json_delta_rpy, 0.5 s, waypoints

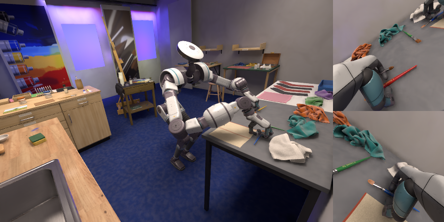R 829 -100 799, 2 1 -100, 99 12 2, 14, tips 24 34 133, 26 82 135, 8 54 93. L 618 266 799, 0 -1 -100, -100 -6 0, 14, tips 24 -34 133, 26 -82 135, 9 -54 93. Base. Camera 1107 -1068 1407, -72 57 -41, 65 76 -8

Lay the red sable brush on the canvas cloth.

{"right": {"position": {"x": 0.1, "y": 0.1, "z": -1.6}, "rotation": {"roll": -0.1, "pitch": 0.1, "yaw": 0.0}, "grip": 0.05, "thumb": {"thumb_x": 0.0, "thumb_y": 5.0, "thumb_z": 0.0}, "index": {"index_x": 1.0, "index_y": -6.8, "index_z": 0.1}, "middle": {"middle_x": 0.0, "middle_y": 0.0, "middle_z": 0.1}}, "left": {"position": {"x": -0.1, "y": 0.0, "z": -1.9}, "rotation": {"roll": 0.3, "pitch": 0.4, "yaw": 0.5}, "grip": 0.05, "thumb": {"thumb_x": 0.0, "thumb_y": -5.0, "thumb_z": 0.0}, "index": {"index_x": 1.0, "index_y": 6.7, "index_z": 0.4}, "middle": {"middle_x": 0.0, "middle_y": 0.0, "middle_z": 0.1}}}
